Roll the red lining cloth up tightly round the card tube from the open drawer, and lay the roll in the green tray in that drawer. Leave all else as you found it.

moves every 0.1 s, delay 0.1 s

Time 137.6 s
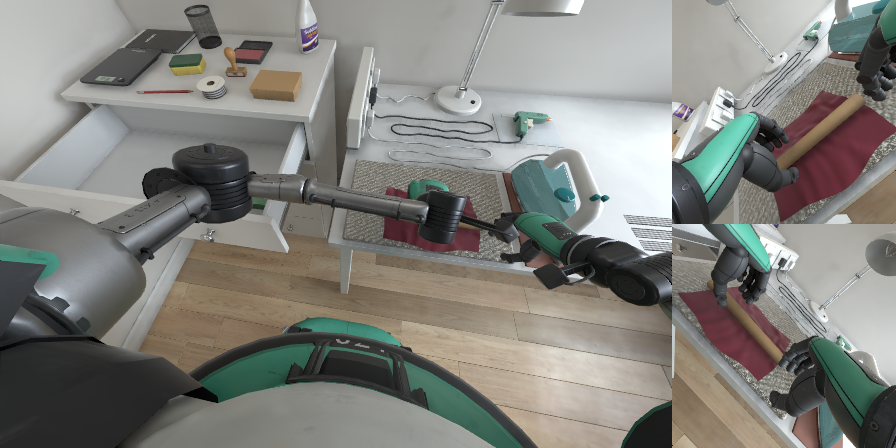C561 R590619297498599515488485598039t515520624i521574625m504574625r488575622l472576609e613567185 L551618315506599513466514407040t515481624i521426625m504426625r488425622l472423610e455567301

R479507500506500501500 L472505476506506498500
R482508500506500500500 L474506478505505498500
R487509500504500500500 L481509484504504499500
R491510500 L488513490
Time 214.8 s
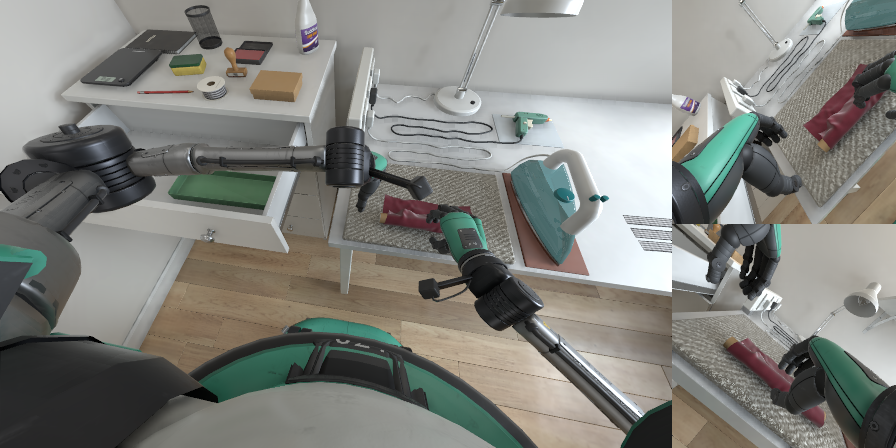C561 R558620307498588547496453588032t518524625i521573626m504571626r487571622l473573609e608580193 L520604322500600500457500410062t515492624i521415626m504415625r487414621l472412609e423558301

Rt546553468i505557479m500568487r497547495l493521496
Rt520560457i504547473m500564476r496560481l490538485
Rt494548463m501540476r497550475l491536481
Rt487528479i501511490m501516486l495524485
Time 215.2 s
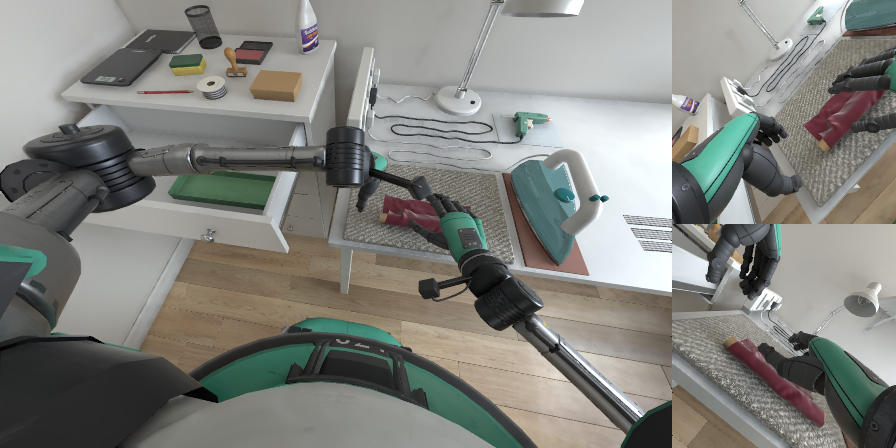C561 R558620307498588547496453588040t571585588i526637604m504643612r484627613l464603601e608580193 L520604322500600500457500410062t515492624i521415626m504415625r487414621l472412609e423558301

Ri500504496m500506493l499509493
Rt494503499m500503497r499504496l499506494
Rt503497499
Rt503498498
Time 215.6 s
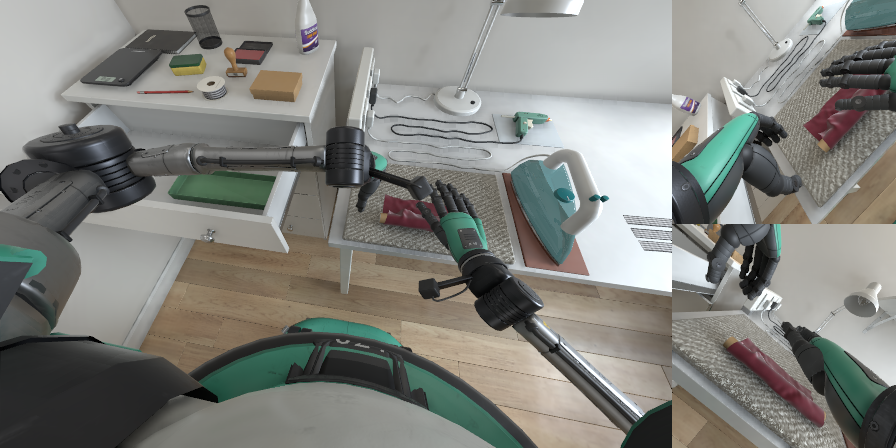C561 R558620307498588547496453588030t557603575i527643597m504653602r482645598l461621588e608580193 L520604322500600500457500410062t515492624i521415626m504415625r487414621l472412609e423558301

Rt504497497
Rt509495497
Rt511493498
Rt514491498
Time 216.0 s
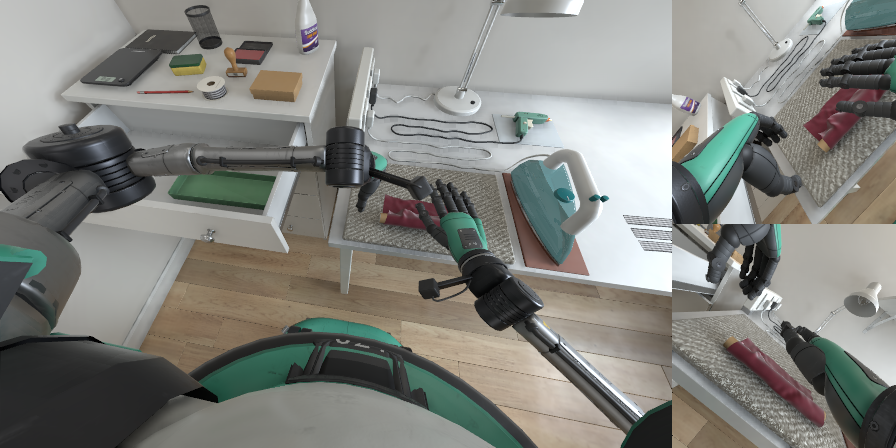C561 R558620307498588547496453588034t562600572i526643597m504653602r482645597l460623585e608580193 L520604322500600500457500410062t515492624i521415626m504415625r487414621l472412609e423558301

Rt515490498
Rt517488497
Rt517487496
Rt516487495
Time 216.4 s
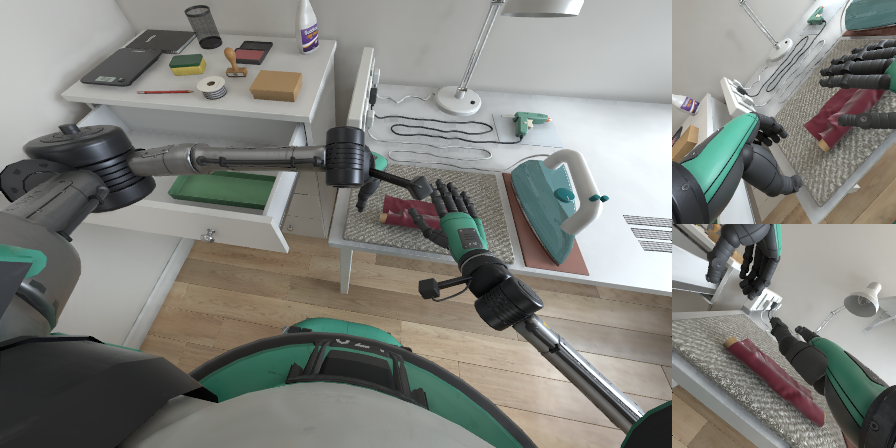C561 R558620307498588547496453588048t583586569i526643597m504653602r482645597l460623585e608580193 L520604322500600500457500410062t515492624i521415626m504415625r487414621l472412609e423558301

Rt514486495
Rt511487495
Rt509489496
R499507498t507490496
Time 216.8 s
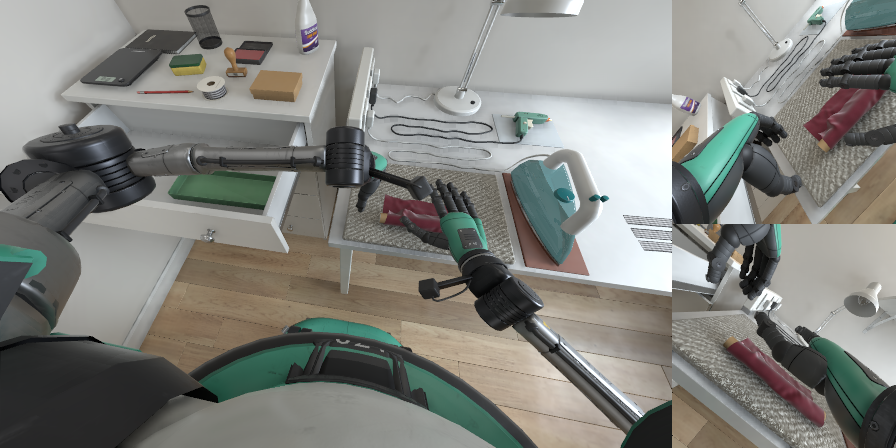C561 R558620307498588547496453588062t599571563i526643597m504653602r482645597l460623585e608580193 L520604322500600500457500410062t515492624i521415626m504415625r487414621l472412609e423558301

R499521495t505492497
R499530492t503494498
R499533492t504493497
R499531493t505492497e483509489
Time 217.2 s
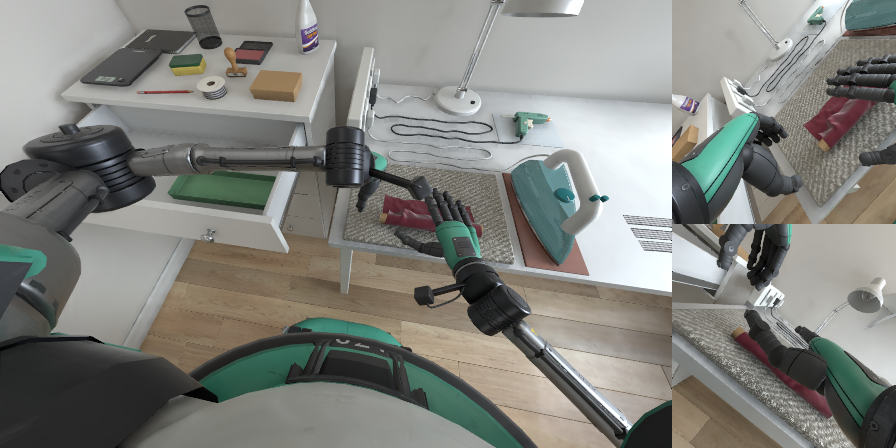C561 R557630305498588547496453588073t607560559i526643597m504653602r482645597l460623585e601583188 L520604322500600500457500410062t515492624i521415626m504415625r487414621l472412609e423558301

R499527494t505491496e484507492
R499521496t504492496e487506494
R500514498t503493496e491505497
R500508499t504492495e495503498
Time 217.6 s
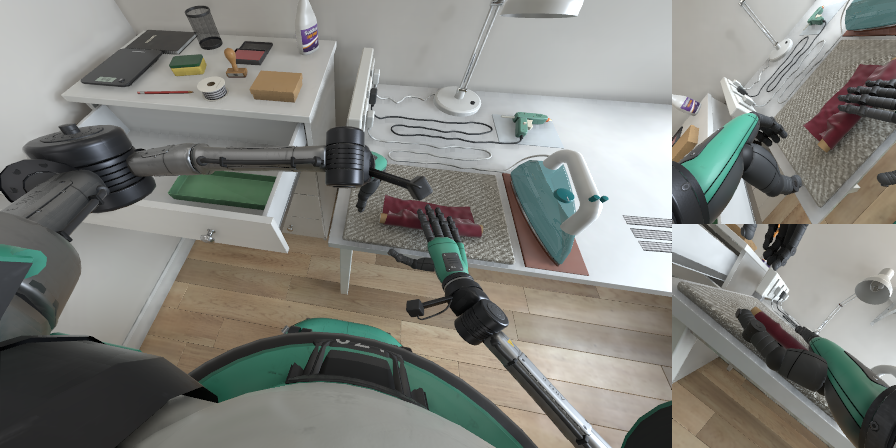C561 R557640303498588547496453588082t612551555i526643597m504653602r482645597l460623585e597586186 L520604322500600500457500410062t515492624i521415626m504415625r487414621l472412609e423558301

R500504500t504491494e497501499
R500502500t504491494e499501500
Rt502493495e500501500
Rt501497496
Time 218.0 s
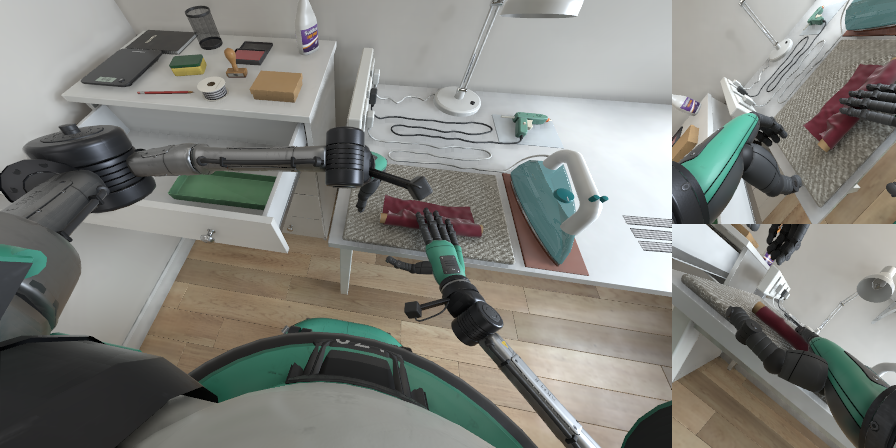C561 R557642303498588547496453588094t617540548i526644596m504653602r482645597l460624584e595587186 L520604322500600500457500410062t515492624i521415626m504415625r487414621l472412609e423558301

hold
Rt501500497
R500501501t501501498
R501501507t500501498
